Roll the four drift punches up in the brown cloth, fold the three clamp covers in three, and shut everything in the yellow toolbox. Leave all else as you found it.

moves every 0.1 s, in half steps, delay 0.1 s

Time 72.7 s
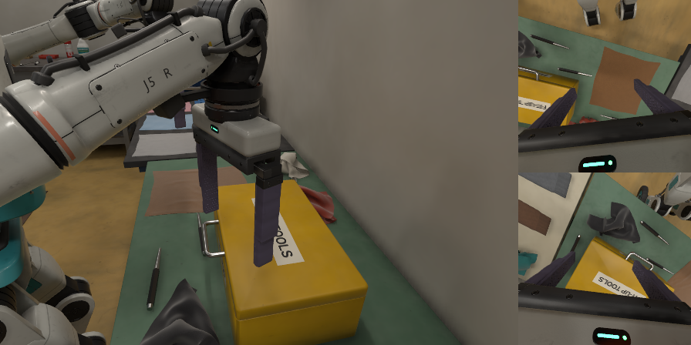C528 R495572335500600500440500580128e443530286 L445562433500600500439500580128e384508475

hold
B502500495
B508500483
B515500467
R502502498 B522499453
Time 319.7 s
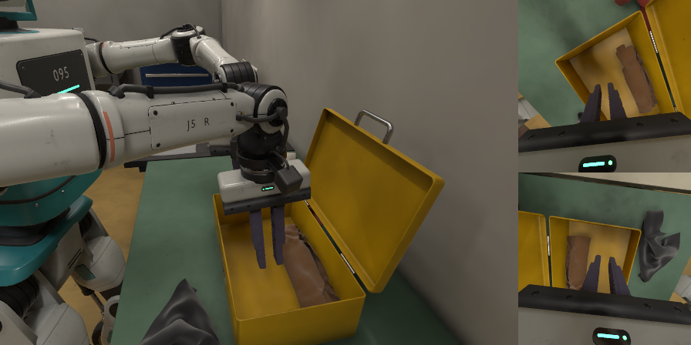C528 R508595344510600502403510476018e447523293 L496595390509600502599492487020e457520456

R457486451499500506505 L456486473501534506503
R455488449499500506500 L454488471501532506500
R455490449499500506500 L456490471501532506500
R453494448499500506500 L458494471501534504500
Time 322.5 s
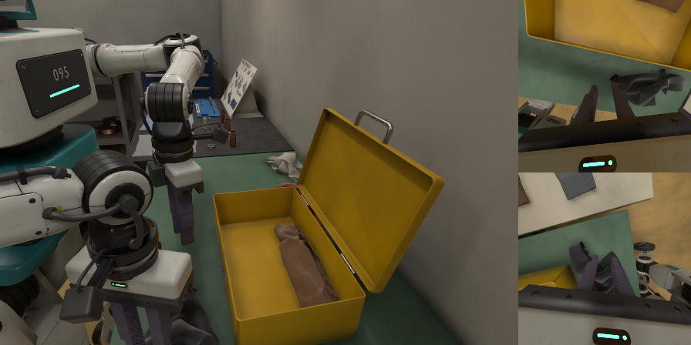C528 R467608312501600500402501518028e410531263 L466601366500600500556500417031e456524440

R490516511500532500500
R491518509502532500500
R490518511502532500500e502498502
R490520511500532500500
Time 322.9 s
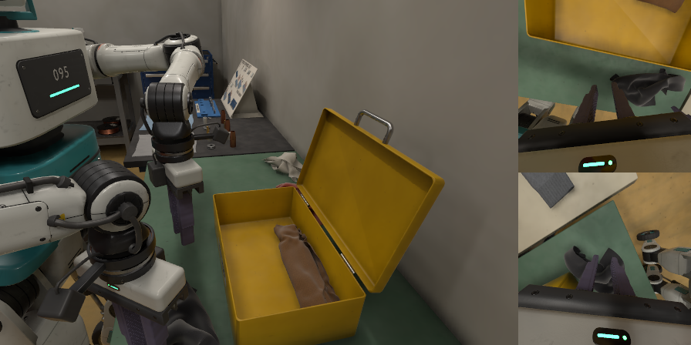C528 R465612314500600500409500542028e411532263 L466601366500600500556500417031e456524440

R492520511500532500500
R491522509500532500500
R491522509500528500500
R493520509500526500500
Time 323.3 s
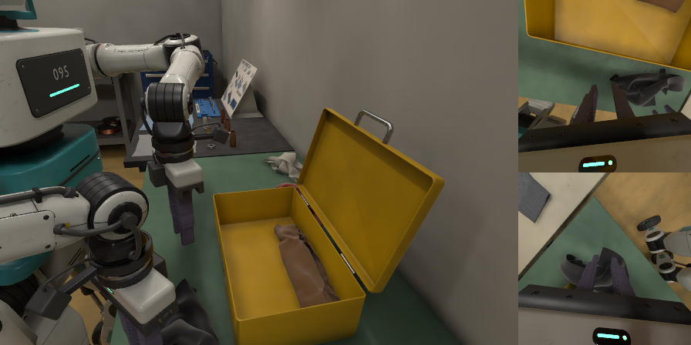C528 R463617316500600500422500563028e412532264 L466601366500600500556500417031e456524440

R493516507500520500500
R495512503500514500500
R498506502
hold
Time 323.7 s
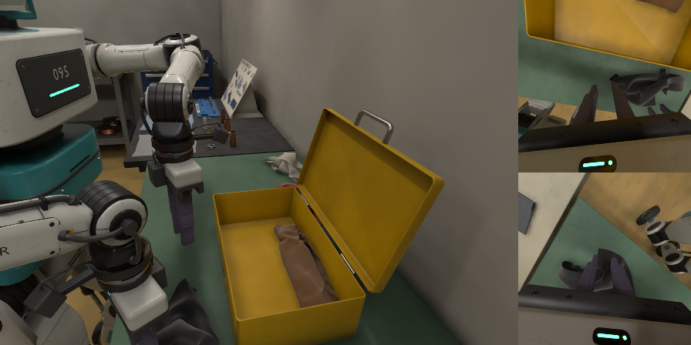C528 R462620317500600500431501573028e413533264 L466601366500600500556500417031e456524440

hold
hold
R500510500
R500520500
R500528502
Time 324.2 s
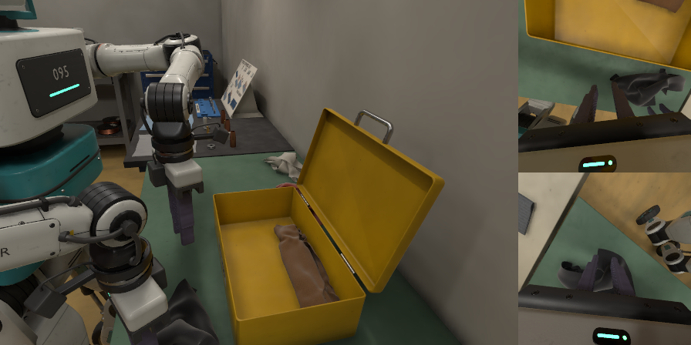C528 R462621317501600500431501573028e413534264 L466601366500600500556500417031e456524440

R502530502
R500528502
R500522500
R500514498
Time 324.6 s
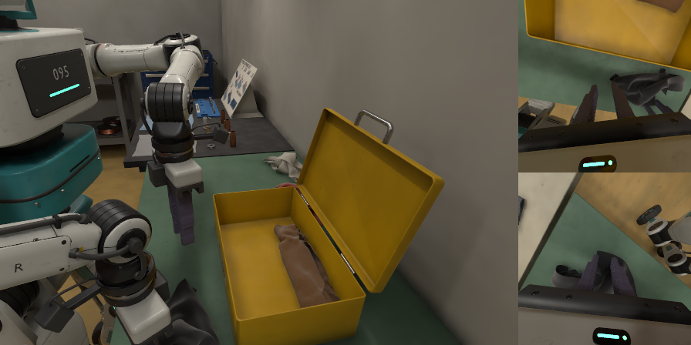C528 R462627318500600500431500573028e414535265 L466601366500600500556500417031e456524440

R500508500
R500504500
R500504500
R500504500
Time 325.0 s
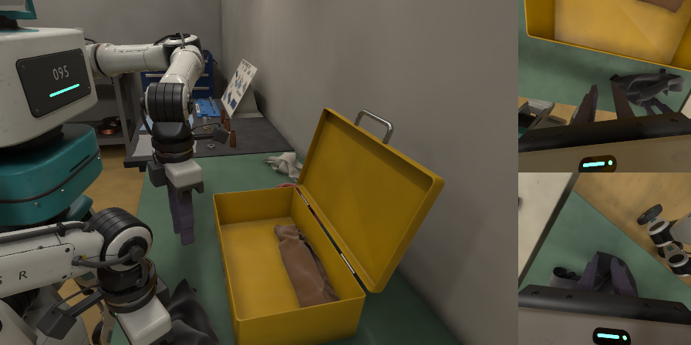C528 R462629318500600500431501573028e415536265 L466601366500600500556500417031e456524440

R500504500
R500506500
hold
hold
R500506500500500500496
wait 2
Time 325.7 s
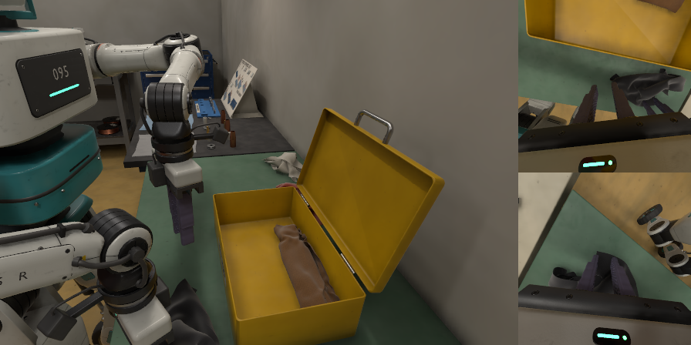C528 R462630318500600500431500573028e415536265 L466601366500600500556500417031e456524440

hold
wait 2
R498506500500500500497
R498506502
R495506503500500500496
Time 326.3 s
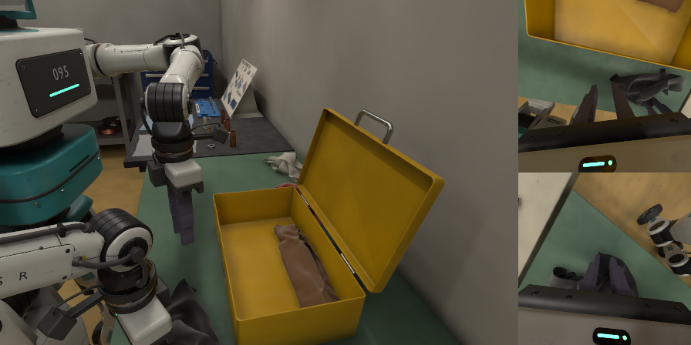C528 R462630318500600500431500573022e415536265 L466601366500600500556500417031e456524440

hold
R495506503500500500496
R495506503
R496506501
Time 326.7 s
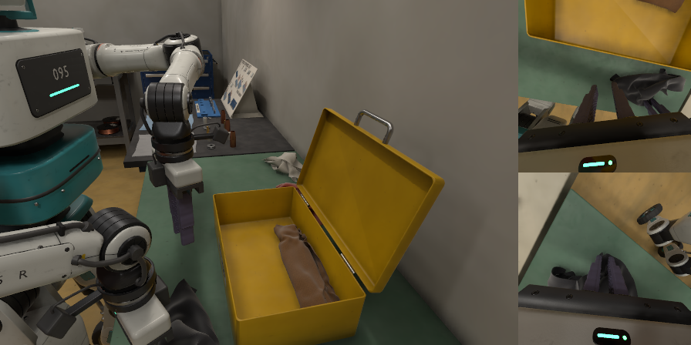C528 R462630318501600500431501573014e415536265 L466601366500600500556500417031e456524440

R496506501
hold
hold
R498506500500500502493
R498506500500500502493
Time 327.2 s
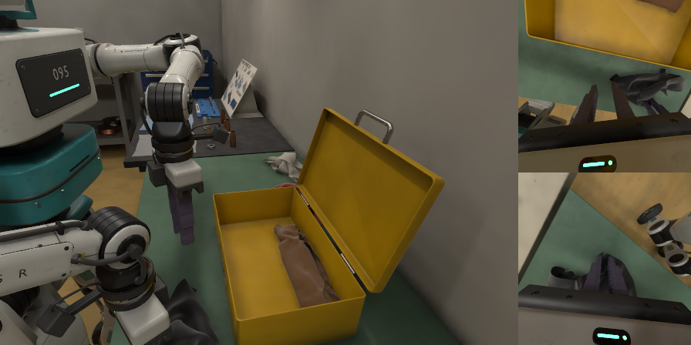C528 R461630319501600500431501573014e415536265 L466601366500600500556500417031e456524440

R498506500500502500493
hold
R498506500500500502495
hold
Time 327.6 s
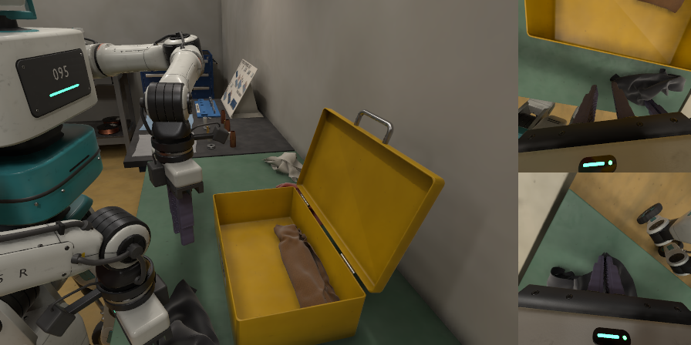C528 R461630319501600500432501573005e415536265 L466601366500600500556500417031e456524440

hold
hold
hold
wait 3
R498496500500498500500e498492498 L499498508500506500500
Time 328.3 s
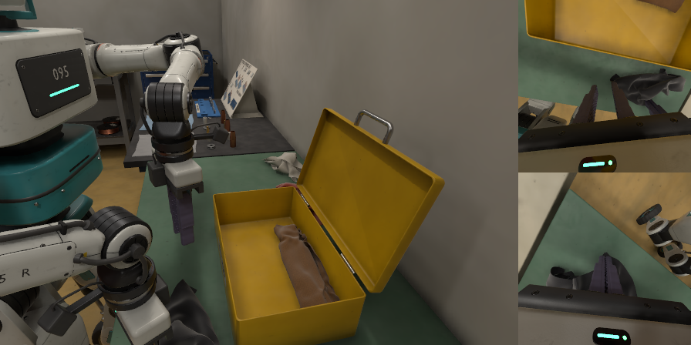C528 R461630319500600500432500573002e415536265 L466601366500600500556500417031e456524440

R500484500e495488495 L497496518500512500500
R504468503500496500500e495486495 L496494528498520500500
R502458502500494500500 L492492535496526499500
R502452502500494500500 L492492539494528497500
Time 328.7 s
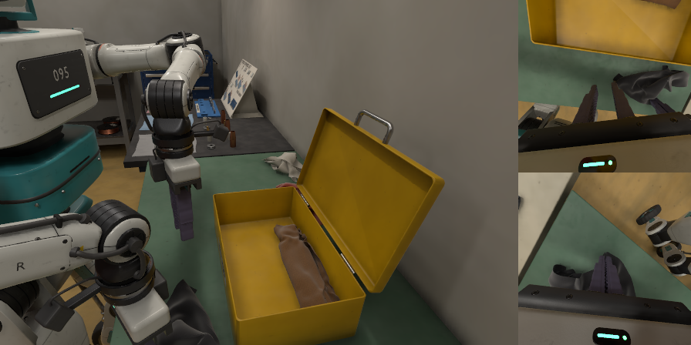C528 R461626319500600500430500572002e415534265 L466600370500600499548499412031e457524445

R503450505500494502500 L491492543494532497503
R505448507500492502500 L493490545494532497500
R503450507500490500500 L493490545494532497500
R503452507500490500500 L493492543492532497500
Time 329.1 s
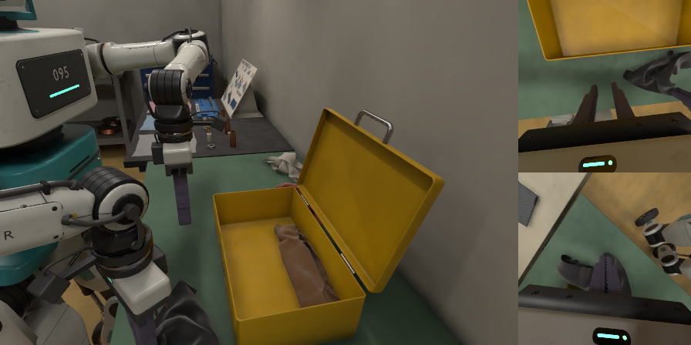C528 R462615320500600500426500568002e414532264 L464598379502600494526494404031e457523458

R505454507500490500500 L494492542490530496500
R505456509500490498500 L494492542491530495500
R502456510500490498500 L494492542491530493500
R502458510500490498500 L494492540489530492500
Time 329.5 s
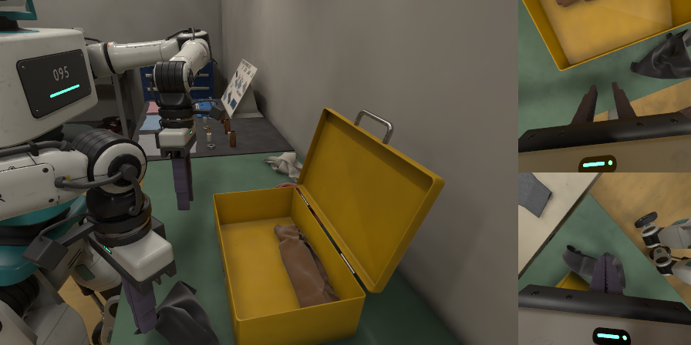C528 R463604321501600500421501562002e413529264 L463596389504599486502486401034e456523473

R502460512501488496500 L496492538487528492500
R502460514501488494500 L496492540485528490500
R504460515501488494500 L496494540485528490503
R503460517501486494500 L496494538486528488500e460510573
